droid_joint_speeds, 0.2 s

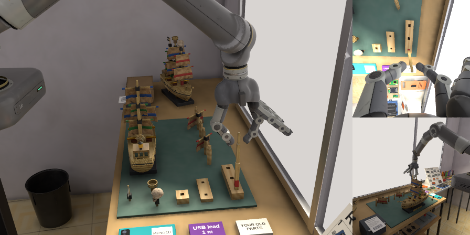R joints -19 52 -30 80 16 59 -43, 730 0 207, 8 1 -100, 99 12 9, 23, tips 0 -24 175, 30 125 157, 0 22 178, -30 125 157. Torso joints 845. Base. Camera 598 -830 668, -4 90 -43, 100 3 -3

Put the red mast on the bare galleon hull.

[0.06, 0.17, 0.09, -0.01, 0.12, -0.20, 0.02, 0.85, 0.000, 0.000, 0.000, 0.000, 0.000, 0.000, 0.000, 0.000, 0.000, 0.000, 0.000, 0.000, 0.000, 0.000, 0.000, 0.00]
